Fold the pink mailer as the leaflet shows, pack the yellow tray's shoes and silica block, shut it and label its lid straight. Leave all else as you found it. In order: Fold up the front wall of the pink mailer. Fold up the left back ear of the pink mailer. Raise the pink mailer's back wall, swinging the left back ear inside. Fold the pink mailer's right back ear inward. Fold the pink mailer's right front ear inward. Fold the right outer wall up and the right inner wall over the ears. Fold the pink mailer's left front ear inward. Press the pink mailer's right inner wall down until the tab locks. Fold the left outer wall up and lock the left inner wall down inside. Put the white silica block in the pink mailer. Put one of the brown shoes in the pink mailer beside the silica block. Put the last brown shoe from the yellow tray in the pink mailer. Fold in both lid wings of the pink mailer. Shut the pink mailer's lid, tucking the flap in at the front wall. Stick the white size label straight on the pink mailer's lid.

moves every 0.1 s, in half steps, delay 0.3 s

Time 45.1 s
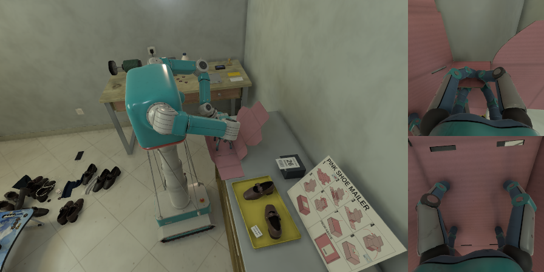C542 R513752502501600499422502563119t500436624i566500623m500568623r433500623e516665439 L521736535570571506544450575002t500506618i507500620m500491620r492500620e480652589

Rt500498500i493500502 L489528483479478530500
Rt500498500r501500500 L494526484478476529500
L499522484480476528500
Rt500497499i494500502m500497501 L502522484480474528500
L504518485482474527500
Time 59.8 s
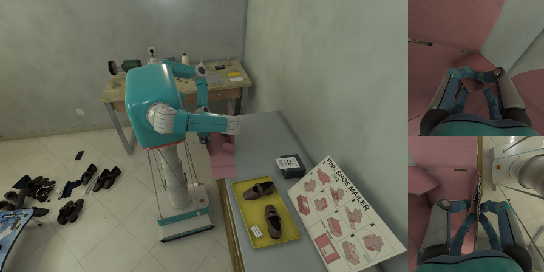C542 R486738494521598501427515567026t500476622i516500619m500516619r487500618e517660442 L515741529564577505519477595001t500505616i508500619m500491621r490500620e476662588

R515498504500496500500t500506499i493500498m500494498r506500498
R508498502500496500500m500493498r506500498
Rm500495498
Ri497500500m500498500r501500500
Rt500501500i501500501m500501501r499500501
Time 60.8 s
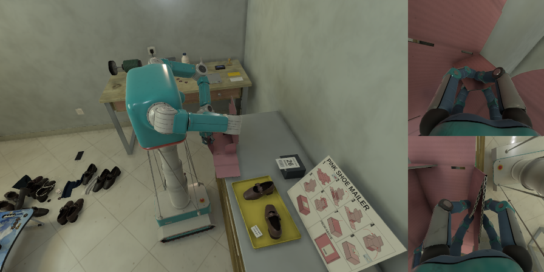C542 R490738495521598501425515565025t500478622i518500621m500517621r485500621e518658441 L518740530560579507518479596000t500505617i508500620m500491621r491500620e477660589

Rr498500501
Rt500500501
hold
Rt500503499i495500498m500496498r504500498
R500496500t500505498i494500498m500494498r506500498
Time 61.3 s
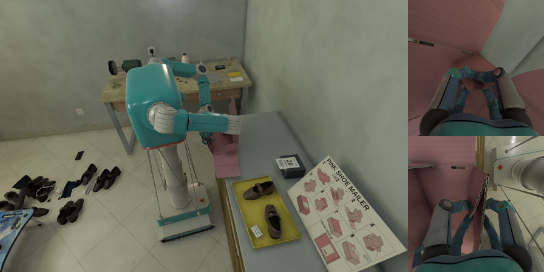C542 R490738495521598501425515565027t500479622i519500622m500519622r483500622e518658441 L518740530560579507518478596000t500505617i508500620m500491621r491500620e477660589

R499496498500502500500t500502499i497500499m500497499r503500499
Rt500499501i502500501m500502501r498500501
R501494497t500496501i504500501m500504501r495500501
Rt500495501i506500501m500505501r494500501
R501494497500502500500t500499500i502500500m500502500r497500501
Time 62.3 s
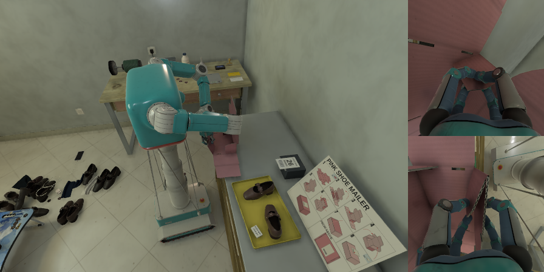C542 R490737494521598501426515566035t500474623i523500623m500523623r479500623e518658440 L518740530560579507518478596000t500505617i508500620m500491621r491500620e477660589

R498494497t500492499i506500500m500505500r492500500
R498494494t500493500 Li466500464m500535463r535500465
R497490492500498500500t500493500i506500500m500505500r493500500
R497486488500494500500
R496488491t500500501e502500489
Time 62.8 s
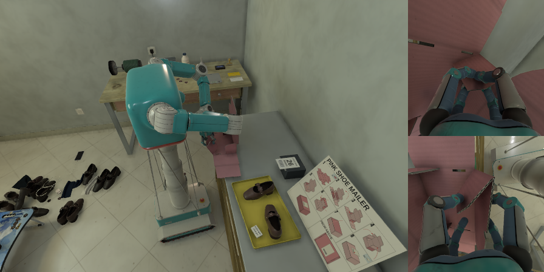C542 R490736493521598501427515567062t500460622i535500623m500535623r466500623e519657439 L518740530560579507518478596000t500505617i508500620m500491621r491500620e477660589

R497494495t500503501r498500501e493528483
Rt500506500i492500499m500492499r508500499e488548474
Rt500516497i476500494m500476494r523500494e483554471
R500496500t500521495i469500490m500469490r531500490e481552472
R497488495499498498500t500508500i485500498m500485498r514500498e490530481
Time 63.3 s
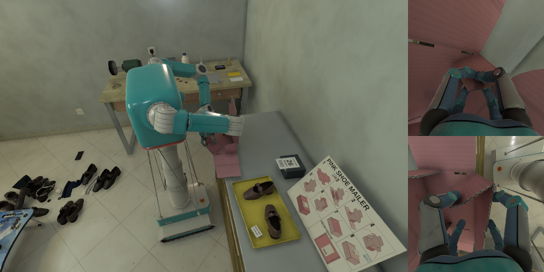C542 R490734491520598501425515565069t500457623i540500623m500539623r461500623e518661435 L518740530560579507518478596000t500505617i508500620m500491621r491500620e477660589

R490476485499496498500t500479506i523500508m500523508r475500509
R483458475t500458503i550500507m500551507r448500508
R478448464i548500503m500548503r451500503
R489464436499502498500t500478497i535500496m500535496r465500496
R505486406501504497500t500490498
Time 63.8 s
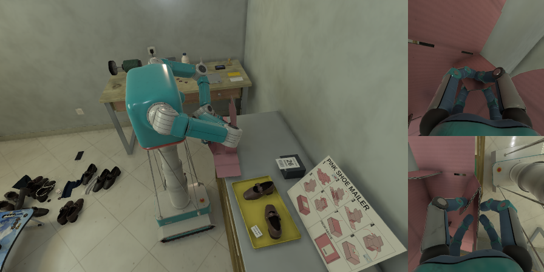C542 R488729488521598501424515563072t500452627i538500627m500537627r462500627e517666429 L518740530560579507518479596000t500505617i508500620m500491621r491500620e477660589

R513502389502506496500
R513510389502506496500
R506526393502504489500
R499542400504502478500m500501500
R490558406506502472500e450542411
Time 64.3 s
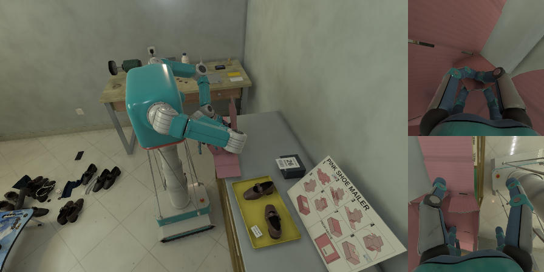C542 R488725467523597502426516566126t500428623i572500623m500571623r428500623e518662407 L518740530560579507518478596000t500505617i508500620m500491621r491500620e477660589

R485566412506502470500e439550418
R483570420507500467500
R484570432506500465500
R485566448503500465500
R487556466501502461500e440568492
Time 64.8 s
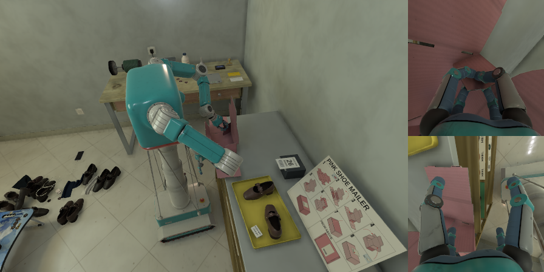C542 R487740441543590505432529568126t500427623i572500623m500573623r428500623e505671384 L518740530560579507518478596000t500505617i508500620m500491621r491500620e477660588

R487552477498502461500e425574492 L502500499495500503500t500481484i466501463r535501466
R486554483498504461500e411572489 L504498499496500508500
R497564488500502460500e410564495 L506496498497500509500
R506574491501502461500e421558514 L508496497495500511500
R525564498501500468500e454542525 L508496497495500511500
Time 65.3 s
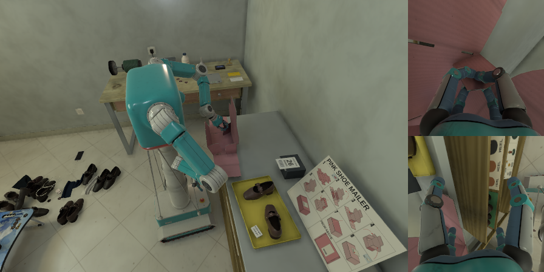C542 R483756430571570505446550568126t500427623i572500623m500573623r428500623e487688380 L518740530559580506518479596000t500505617i508500620m500491621r491500620e477659589

R543548503500500478500 L506496498496500508500
R555526504501500490500 L504498499496500505500
R553508503
R534498501
R512498499
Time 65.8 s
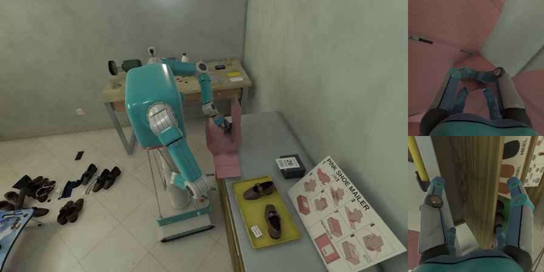C542 R491772429588547505463562569126t500427623i572500623m500573623r428500623e476698384 L520739530552585506520481596000t500505617i508500620m500491621r491500620e479656588

hold
hold
R498478497502498499500
R498456494503496501500
R503438498509492503500e531460467
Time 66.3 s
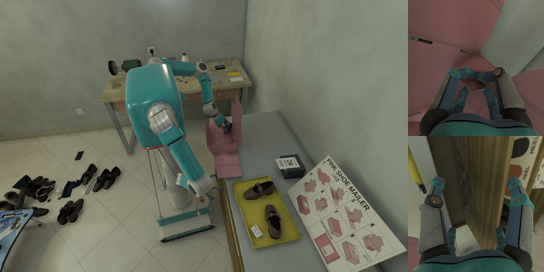C542 R496772429588547505463562569126t500427623i572500623m500573623r428500623e479697384 L520739530552585506520481596000t500505617i508500620m500491621r491500620e479656588

R509426506517488508500e541448463
R509420518521486510500e542442465
R506422527522486514500r499500500e538442470
R501426538521486517500e535446477
R498428544519488521500e535450484
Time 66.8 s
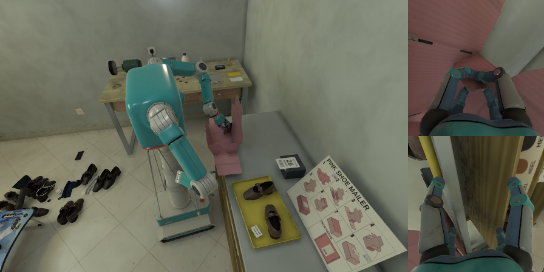C542 R497756430585550517454552572126t500427623i572500623m500573623r428500623e487685376 L520739530552585506520481596000t500505617i508500620m500491621r491500620e479656588

R497432553518488524500r497500499e533454492 Lt500480483i466501462m500534464r535501467
R493440558517486525500e533460502
R492446563513488523500e533472514
R490452569510490522500r496500498e534484526
R491462573509492518500e533498538
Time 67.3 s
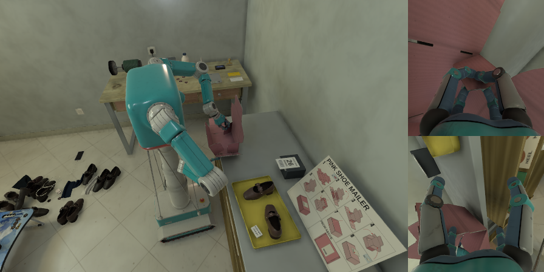C542 R497740442572560534439531573126t500427623i572500623m500573623r429500624e496672372 L520739530553585506519481596000t500505617i508500620m500491621r491500620e479656588

R492472575509492513500e528510546
R493482565507494507500e521518546
R494490549505498504500r497500499e512520540
R497494528503500501500r498500499
hold
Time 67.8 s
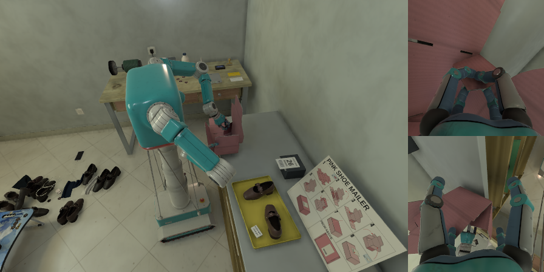C542 R494730461558568546429513570126t500427623i572500623m500573623r427500623e504672382 L520739530552585506520481596000t500505617i508500620m500491621r491500620e479656588

hold
hold
Rr500500501
R501500502 L499502498497500499500
R517504511499498496500r501500500 L496506498497500492500
R533508521500496493500t500501500i498500501m500499501r503500501 L492512498498500487500
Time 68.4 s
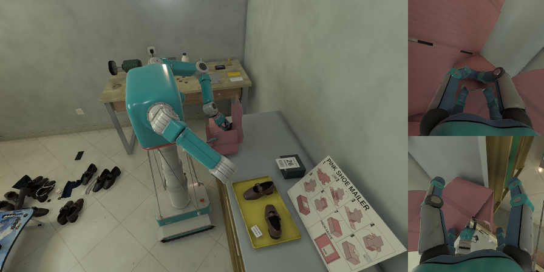C542 R494730466557567547429511570126t500427623i572500623m500573623r426500622e504674385 L520739530552585506520481596000t500505617i508500620m500491621r491500620e479656588

R533508531499496498500t500507502i490500503m500490503r511500503 L490514499498500482500
R523506535496498505500t500515504i477500505m500477505r523500505 L492516498496500483500i465501462r535501467
R514504529494500506500t500527504i458500503m500458503r543500504 L493512497496500491500
R508502519493500504500t500530503i455500499m500454500r548500501 L494512499
R503502512493500504500t500525500i462500495m500461496r543500497 L496510501
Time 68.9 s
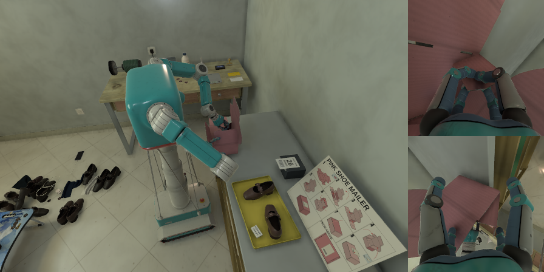C542 R500732472557567548428513568119t500433625i564500626m500566625r432500625e507673389 L519740530562578507517478596000t500505617i508500619m500491621r490500620e477661588

R501502509493502504500t500507501i488500499m500485499r520500499
R503502508493502504500t500478496i534500497m500532494r474500493
R506502508492502503500t500485497i524500499m500523494r482500493
R505502511494500502500t500490495i526500497m500532491r472500491 Li465501462r535501466
R502498511494500502500t500507497i504500497m500513492r489500493
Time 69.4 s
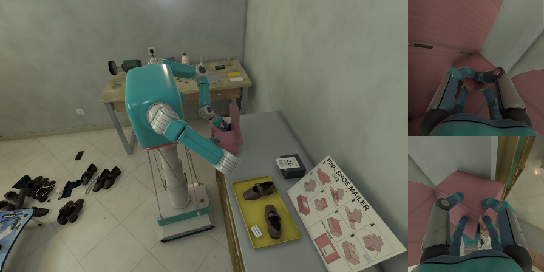C542 R501732475555570545428513568054t500462628i522500625m500529627r468500628e509673394 L519740530564577507517477596000t500504617i508500619m500491621r490500621e477662588

R501498509t500498498i509500498m500516493r485500494
R501498509496502501500i506500499m500502501r489500497
R501498509494502502500m500496504r492500499
R501500512493502504500t500499500i502500500m500491505r498500501e509496525
R502500511490502507500m500490504r503500503
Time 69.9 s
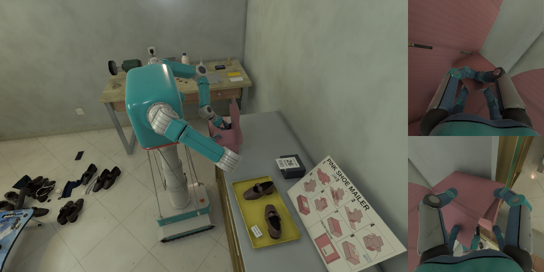C542 R502732477555573541428515568099t500449623i550500623m500562618r440500618e510673398 L519740530563577507517477596000t500504617i508500619m500491621r490500621e477662588

R501502509485502510500i499500500m500494502r508500504
R502506511479502516500t500507500i489500500m500487501r520500505
R502508511474502522500r519500504
R502510511470502527500m500491500
R502514506471502529500t500503500i495500500m500494500r513500501
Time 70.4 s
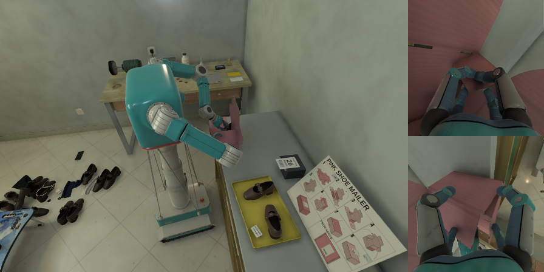C542 R502733480551580533428517568095t500446623i553500623m500554623r437500620e513672405 L519740530563577507517477596000t500504617i508500619m500491621r490500621e477662588

R501514504474502529500t500503500i496500500m500495500r511500500
R501514502477502527500t500504500i496500500m500494500r511500500
R500512500484500527500t500506499i493500499m500492499r513500499
R499512498491500525500t500510499i489500499m500488499r516500499
R498512497496500522500t500511498i488500498m500487498r517500498
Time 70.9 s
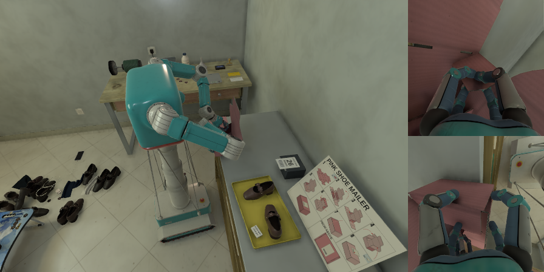C542 R502736481530595512426515565077t500454623i542500623m500544623r452500623e517667414 L519740530563577507517477596000t500504617i508500619m500491621r490500621e477662588

R498514497496500519500t500507499i495500499m500493499r510500499
R498514497496500515500t500506499i498500499m500495499
R496512498497500509500t500510499i494500499m500493499r509500499
R495512496497500507500t500511499i493500499m500491499r510500499
R494514494496500505500t500512498i491500498m501490498r512499498
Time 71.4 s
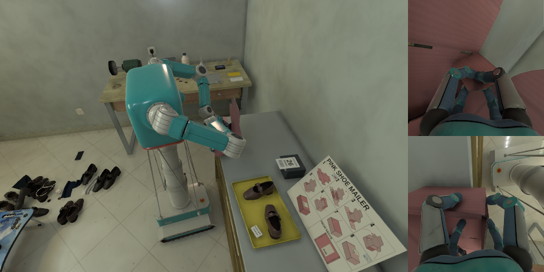C542 R501739481510599505424505565060t500461622i531500622m500534622r464500622e517666413 L519740530563577507517477596000t500504617i508500619m500491621r490500621e477662588

R494514494494500506500t500512498i491500498m501489498r512499498
R493512497496498505500t500513497i490500497m501489497r513499496
R494510499498498504500t500512497i491500497m501489497r513499496
R494508499499500503500t500511498i493500499m501492499r509499498
R496506498t500507499i499499501m501499501r502499501
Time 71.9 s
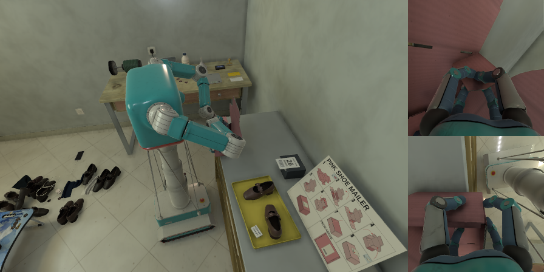C542 R500742479505600501424503565044t500469622i523500620m500526621r472500621e517667413 L519740530563577507517477596000t500504617i508500619m500491621r490500621e477662588

R496506498501500502500t500508498i499499501m501500501r500498501
R496508498t500509497i496499499m502496499r503498499
R495508496499500503500t500511496i493499497m502493497r507498497
R494508494501500504500t500514494i487498494m502486494r514498494
R494510494t500517494i485498494m502484493r518498493
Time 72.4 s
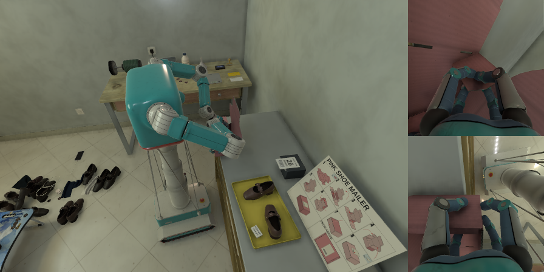C542 R500744479503600500424502565035t500473622i519500620m500522621r477500621e517668413 L519740530563577507517477596000t500504617i508500619m500491621r490500621e477662588

R495508496501500504500t500516494i486498494m502485493r517498493
R496504498501500504500t500515494i487498495m502488495r514498494 Li465501462m500534465r536501466
R496506498500498507500t500516493i487498494m502490496r514497494
R496506498499498510500t500516492i487498492m502490495r515497492
R498508497499500513500t500516491i487498492m502492496r516497491 L498508501496500508500
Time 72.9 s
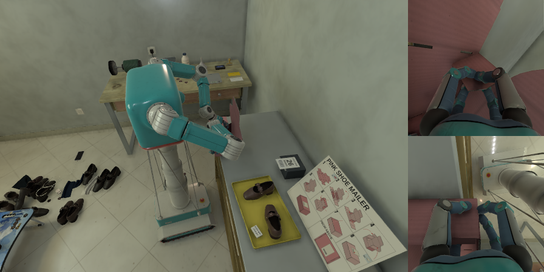C542 R498745477499600500424499565017t500481620i511500617m500512617r485500618e516668412 L519740530563577507517477596000t500504617i508500619m500491621r490500621e477662588

R495510496499500513500t500517490i486497491m502492495r517497490 L498506501494500513500
R495508496499500513500i486497491m502491495r517497490 L501502502494500521500
R496506498499500510500t500516491i486497491m502491495r515497491 L504498499494498523500
Rt500516491i486497491m502490494r516497490 L504496499494498523500
Rt500516490i485497490m502489493r517497489 L503498501493500519500t500485488i471501473m500529475r529501476
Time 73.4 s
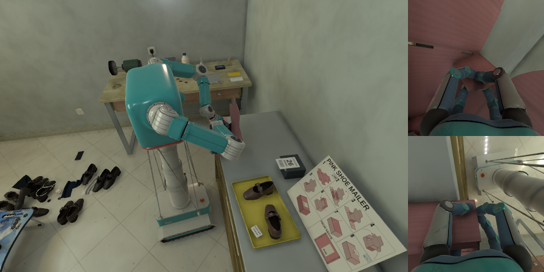C542 R498746477490599499424492565010t500485618i507500615m500508616r489500617e516668411 L519740530559581507518479596000t500504616i508500620m500491621r490500621e478659588

Rt500517489i484497489m502488492r518496488 L500500500t500494497i488500493m500511494r511500494e504486502
Rt500518488i483497488m503487492r519496487 L499500498496500505500t500501500i501500500m500499500r499500500e501494502
Rt500518487i482497487m503486491r520496486 L497502499t500502500i502500500m500498500r498500500e498502501
Rt500519486i482497485m503485490r521496485 Lt500503500i504500500m500497499r497500500e498502501
Rt500520486i481497485m503485490r522496484 Lt500504500i504500500m500496499r496500500
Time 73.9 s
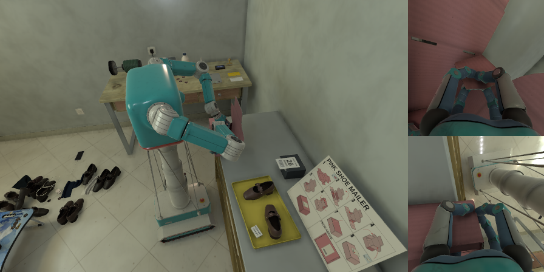C542 R498746477486599499425490565009t500486618i506500615m500508616r489500617e516668410 L520740530547588505521483596001t500505617i508500620m500490622r490500621e480654587

Rt501520485i480497484m503484489r523496483 Lt500511504i509500502m500490501r492500502
Rt501521484i479497482m503484488r523496482 Lt500515505i509500502r491500502
Ri478497482m503483488r524496482 Lt500512505i508500503r493500502
Rt501522483i478497481m503482487r525496480 Lt500505503i505500502
Ri477497479m503481486r526496479 Li503500501
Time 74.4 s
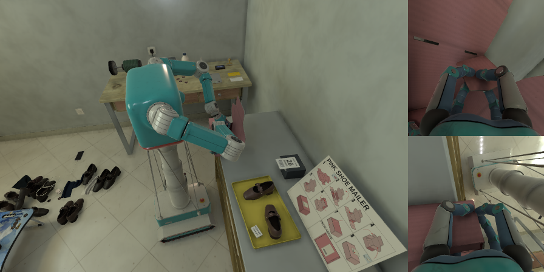C542 R497746477486599499425490565008t500486618i506500615m500508616r489500617e516668410 L519740530545589505521484597016t500513619i514500621m500484622r484500622e480655587

Rt501523481i476497478m503481485r527496478
Ri476497478m503481485r527496478
Ri476497479m503481486r527496478 Lt500501500
Ri476497478m503481486r527496478
Ri476496478m503481486r527496478
Ri476496478m503482486r527496478
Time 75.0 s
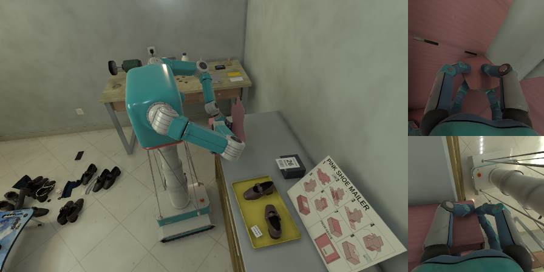C542 R497746477486599500425490565007t500487617i506500615m500507616r489500617e516668410 L519740530545589505521484597029t500522623i521500623m500479623r479500623e480655587

Ri476496478m503482486r527496478 L497494499t500504500i505500500m500495500r495500500
Rt501523481i476496478m503482487r527496478 L490480499t500513500i514500500m500487500r487500500
Rt501523481i476496478m503482487r527496478 L482462498t500521500i521500500m500479500r479500500
Rt501523481i476496478m503482487r527495478 L469442497t500521500i522500500m500478500r478500500
R502504499t501523481i476496478m503482487r527495478 L458430494m500484500
R510504493500492500500t501523481i476496478m503482487r527495478 L451442494497494509500
R521502488500488500500i476496478m503482487r527495478 L447466492494490521500
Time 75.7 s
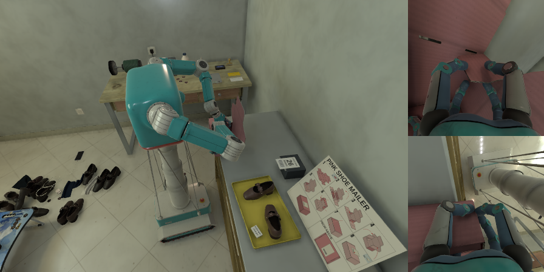C542 R497746477486599500425490565007t500487617i506500615m500507616r489500617e516668410 L516733529545589504521485597064t500540623i538500623m500462623r462500623e480651590

R529502483500486500500t501523481i476496478m503483488r527495478 L444484492494486528500
R532500479500484500500i476496478m503483488r527495478 L443494490495484529500
R530498480499484498500i476496478m503483488r527495478 L440496489494484530500
R527498482499488498500t500519486i481498484m502487491r522496484 L440498489493484529500
R515498490500492500500t500507496i493499495m501495497r508498495 L444498492493486529500
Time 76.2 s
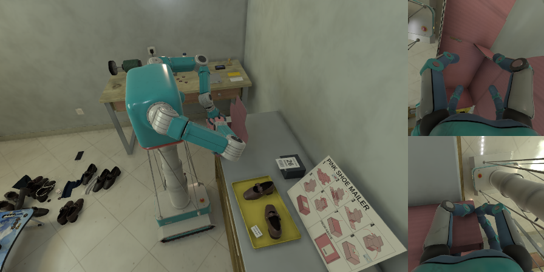C542 R502746474486599499419489557007t500487617i506500615m500507616r489500618e517666408 L501725527529596504513491599079t500547623i546500623m500454623r453500623e480646592

Rt500499500i501500500m500501500r499500500 L447498492494486528500
R502504499494498499500t500498500i502500500m500502500r498500500 L457498493496488522500
R504510499491498497500t500498500i502500500m500502500r498500500 L470498494496492515500
R504514499491498497500 L483498497498496508500
R504514499493498497500 L494498499
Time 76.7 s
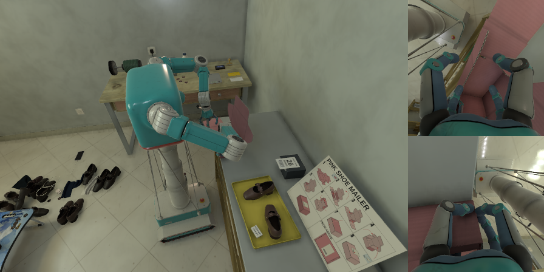C542 R506746472486599498415489552010t500485618i507500615m500509617r488500618e518664408 L487725525505600501502499600080t500547623i547500623m500454623r453500623e478649593

R503508501496498498500r499500501
R500502500
hold
Rt500490505i509500507m500512506r490500505
hold
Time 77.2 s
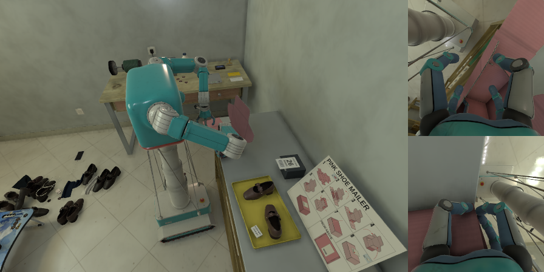C542 R507749472488599491414494551014t500483618i508500615m500510617r486500618e518665411 L484725524500600500499500600080t500547623i547500623m500454623r453500623e478649593

Ri507500506
Ri501500503
Ri498500501m500502501
Ri497500501
Ri495500500
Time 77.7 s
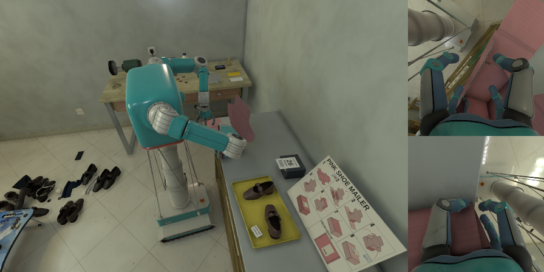C542 R508749472489599492414494551034t500474623i516500622m500521622r477500623e518665411 L484725525500600500500500600080t500547623i547500623m500454623r453500623e478649593

Ri495500500
Ri495500500
Ri495500500
Ri495500500
Ri494500499
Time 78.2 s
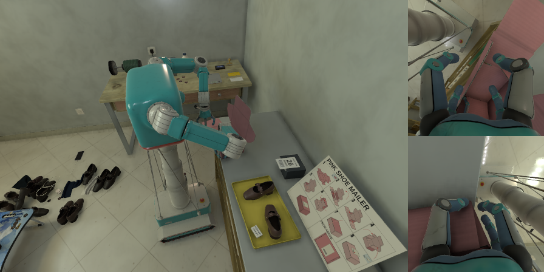C542 R508749472488599491414494551036t500473623i512500623m500522623r476500623e518665411 L484725525500600500500500600080t500547623i547500623m500454623r453500623e478649593

Ri494500499
Rt500511496i486500491m500485494r514500494
Rt500521491i475500479m500472484r528500485
Rt500525486i471500471m500467477r534500478
Rt500519489i476500477m500477483r527500482
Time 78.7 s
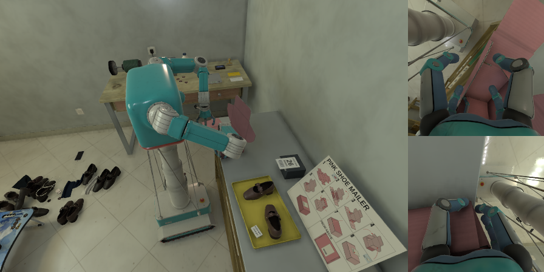C542 R508749472488599491414494551035t500473623i505500623m500522623r476500623e518665411 L484725525500600500500500600080t500547623i547500623m500454623r453500623e478649593

Rt500518489i476500476m500479484r531500478
Rt500518489i475500475m500477482r531500476
Rt500520487i474500473m500476480r533500474
Rt500522484i471500467m500473475r535500469
Ri471500468
